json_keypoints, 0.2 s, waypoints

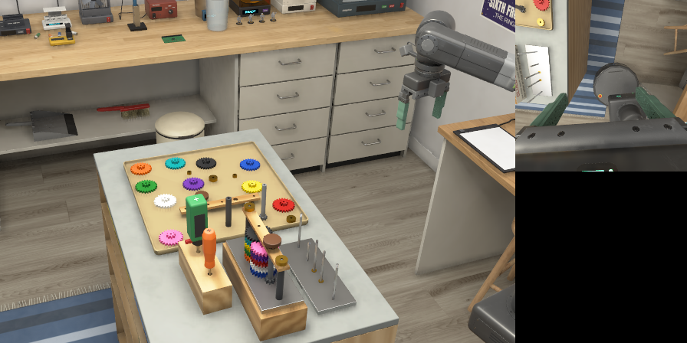R 425 138 353, 0 0 -100, 0 -100 0, 110. Base. Camera -513 1232 1084, 70 -47 -55, -54 -84 3
{"arm": {"points": [425.4, 137.9, 472.8, 425.5, 202.9, 352.8, 425.5, 72.9, 352.8]}, "base": [0.0, 0.0, 0.000]}

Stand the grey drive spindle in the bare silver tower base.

{"arm": {"points": [417.5, 145.4, 473.8, 417.4, 210.3, 353.7, 417.3, 80.3, 353.8]}, "base": [169.9, -100.4, 0.315]}
